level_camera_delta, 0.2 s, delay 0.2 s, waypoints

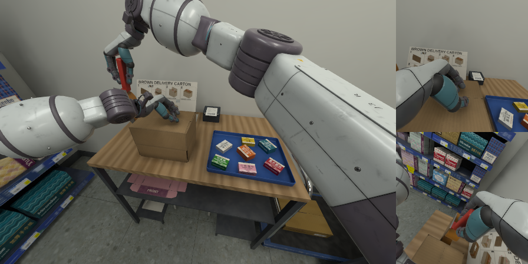R -308 167 573, -2 99 -13, -99 0 16, 16, tips 21 40 153, 29 77 154, 6 76 154. L -105 319 530, 62 75 23, 11 20 -97, 24, tips 23 -36 152, 30 -82 155, 6 -80 153. Base. Camera 536, 0 61 79, 100 0 0

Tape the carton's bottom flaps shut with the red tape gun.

R511488499499500498485t501527490i500486495m500488495 L500505501499499500502t498501500i500500500m500498501 B500500500
